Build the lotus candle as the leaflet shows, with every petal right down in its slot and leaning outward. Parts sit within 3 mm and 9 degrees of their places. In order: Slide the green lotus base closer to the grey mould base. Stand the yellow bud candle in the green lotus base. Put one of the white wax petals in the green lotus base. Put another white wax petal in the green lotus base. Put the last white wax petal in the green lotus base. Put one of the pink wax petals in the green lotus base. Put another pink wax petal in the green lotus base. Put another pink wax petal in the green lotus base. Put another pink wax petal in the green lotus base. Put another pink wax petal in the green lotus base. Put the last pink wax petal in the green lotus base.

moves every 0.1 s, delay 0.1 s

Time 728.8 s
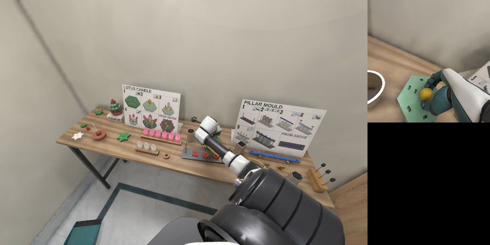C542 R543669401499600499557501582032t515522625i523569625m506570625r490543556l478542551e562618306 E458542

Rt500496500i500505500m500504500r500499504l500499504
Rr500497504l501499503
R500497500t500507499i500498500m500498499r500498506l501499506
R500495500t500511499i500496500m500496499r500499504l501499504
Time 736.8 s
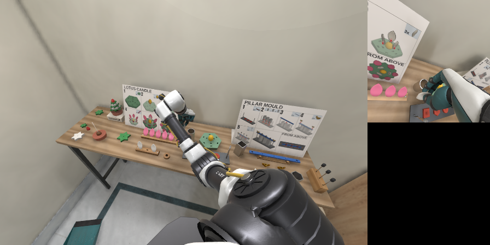C542 R506635397492599490567513574001t514537624i525552625m506554625r489543556l478542551e527617317 E458542

R563498510500514500500
R563498510500514499500
R564501510500514499500
R562505509501513500500
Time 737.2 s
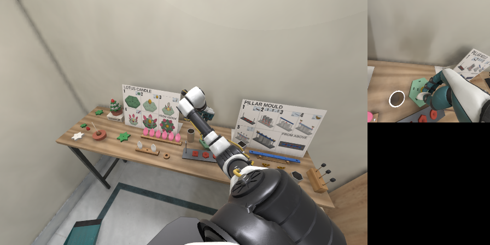C542 R533636402490599492580512558001t514537624i525552625m506554625r489543556l478542551e550611320 E458542

R552513508501511500500
R541519506500509499500
R523519503500506500500i497490496m500494497
R509514501
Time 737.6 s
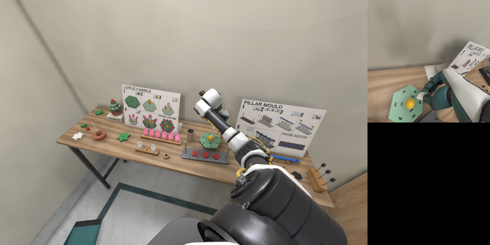C542 R551644405489599494587513547001t514537624i525552625m506554625r489543556l478542551e561606320 E458542

R501507499
R499502498500500499500
hold
hold
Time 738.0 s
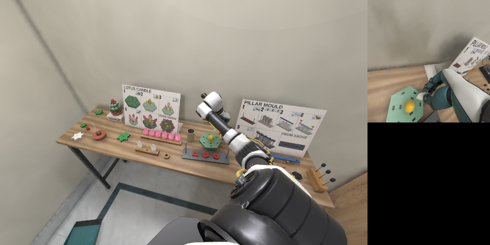C542 R551646405489599494588512546000t514537624i525551625m506554625r489543556l478542551e561607319 E458542

R501505499499503499500
R501513499497506498500
R500523499497505498500
R500529499
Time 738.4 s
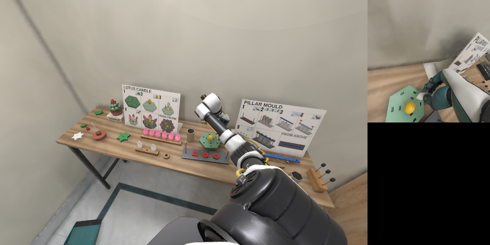C542 R552652405491599491591512541000t514537624i525551625m506554625r489543556l478542551e555609320 E458542

R500527498500501499500
R500519498
R499511499
R500505499
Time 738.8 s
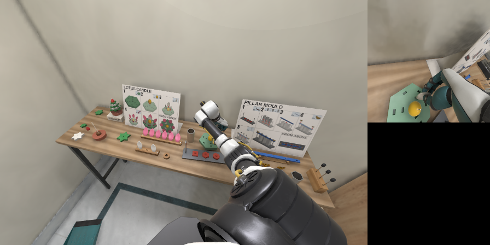C542 R552662405491599491591511540000t514537624i525551625m506554625r489543556l478542551e551612319 E458542

hold
Rt503515495i496490496m500495498
hold
hold
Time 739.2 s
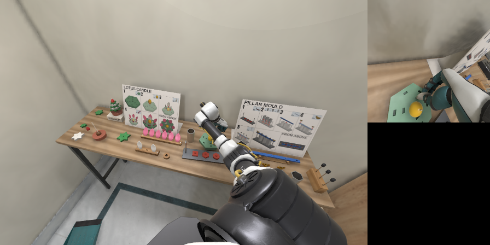C542 R552662405491599491591511540001t514537624i524551625m506554625r489543556l478542551e551612319 E458542

hold
hold
R499498499499501501500
R499500499
R499502499
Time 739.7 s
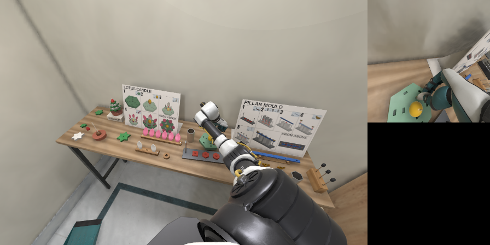C542 R552662405490599491591513539001t514537624i523552626m506554625r489543556l478542551e550612319 E458542

R499503498
R499504498
R500505498
R500504499
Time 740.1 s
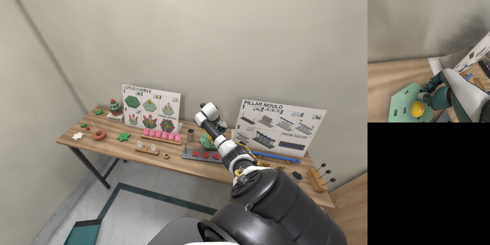C542 R552665405490599490591513539001t514537624i523552626m506554625r489543556l478542551e549612319 E458542

R499502499
hold
hold
Rt503511496i498492496m500496498
R500499498t501504499i499497499m500499499
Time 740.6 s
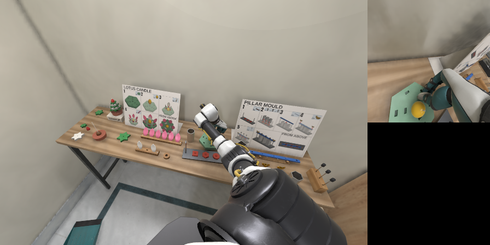C542 R552665405490599491591512539001t514536624i523552625m507554625r489543556l478542551e549612319 E458542

Rt500499500i500501500m500501500
Rt500497500i500503500m500503500
Rt500495500i500505500m500505500
R500498499t501492500i500513500m500509500r500498504l501498504
Rt501496500i500509500m500506500l500499503
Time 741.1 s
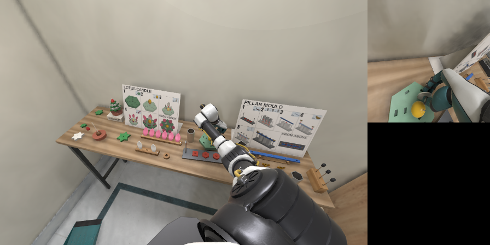C542 R552666405490599490591513539012t514531624i523558626m507560625r490543556l478541552e549612319 E458542

Rt501499500i500505500r500498507l501498506
R500497499r500499504l500500503
R500495499r500500504l500500503
R500492499t500501500l500500502
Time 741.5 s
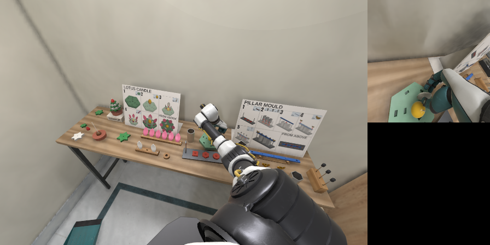C542 R552665405490599491591513539018t515530624i523563626m507563625r490541563l478540557e549612319 E458542

R501487499r500500502
R501480500r500500502
R502470500l501500501
R494461499499497500500r500499501
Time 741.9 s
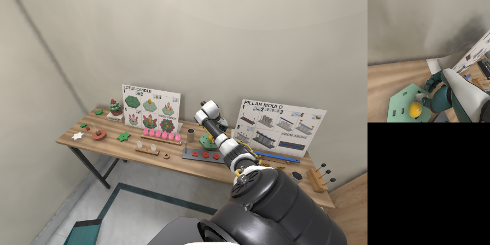C542 R553657405491599491591512539017t515531624i523563626m507563625r490541565l478540559e552610320 E458542

R476458495499492499500
R457463491499488499500
R442476487498485499500
R436488486497483499500
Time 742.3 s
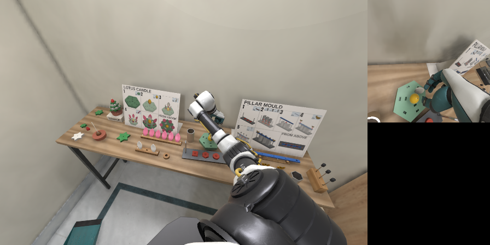C542 R537643402494599488584512553017t515531624i523563626m507563625r490540566l479540559e546612320 E458542

R434496486497482499500
R434499485498483499500
R434499485499483499500
R435499485499483499500
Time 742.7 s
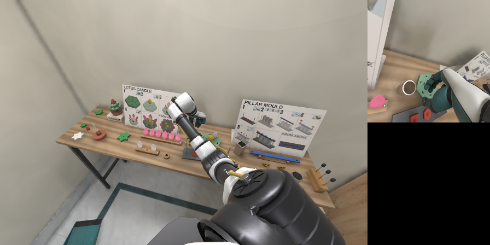C542 R510643396499599484568512572017t515531624i523563626m507563625r490540566l479540559e525618316 E458542

R434499484498483498500
R434499484498483498500
R434499484499482499500
R436501484500483499500
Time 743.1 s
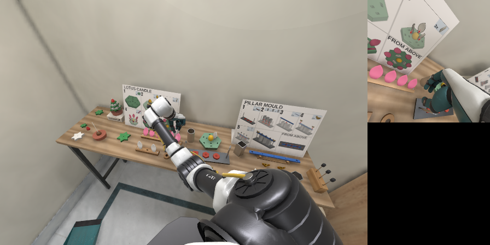C542 R482643390507598482548513587017t515531624i523563626m507563625r490540566l479540559e503617310 E458542

R437507483499483498500
R442516483499485498500
R454530484500488499500
R469538486500492500500
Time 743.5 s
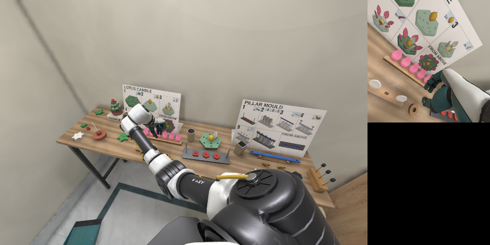C542 R458650384514598483528513595017t515531624i523563626m507563625r490540566l479540559e489614303 E458542

R486537490
R496530493
R500521495
R500513496
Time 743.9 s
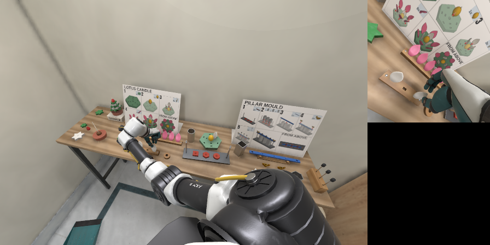C542 R454664381514598483525513596017t515531624i523563626m507563625r490540566l479540559e488616300 E458542

R500506498
R500502498
hold
hold
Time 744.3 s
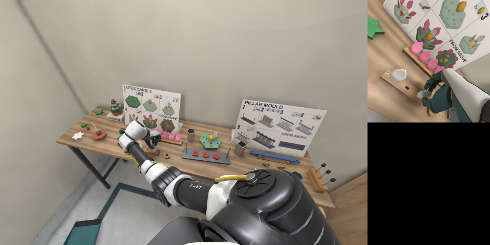C542 R454666381514598483525513596017t515531624i523563626m507563625r490540566l479540559e488616299 E458542

hold
Rt500505500i500494500m500495500
hold
R500499499t500505500i500494500m500495500
Rt500504500i500494500m500495500
R500498499t500504500i500494500m500495500
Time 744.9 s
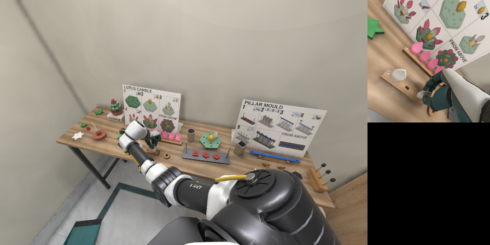C542 R454666381514598483525513596006t515536624i524557626m507558625r490540566l479540559e488616299 E458542

Rt500504500i500494499m500495500
Rt500503499i500497499m500499499
Rt501509497i499496498m499497498r500500499l500500499
Rt501515494i498494497m499495497r500500497l500500497
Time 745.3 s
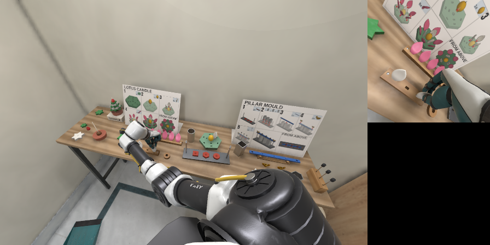C542 R454666381514598483525513596003t515536625i524554626m507555626r490540566l479540559e488616299 E458542

Rt501517494i498492497m499493497
Ri498491496m500492496r500500497
Rr500500497l501501498
Rl501501498
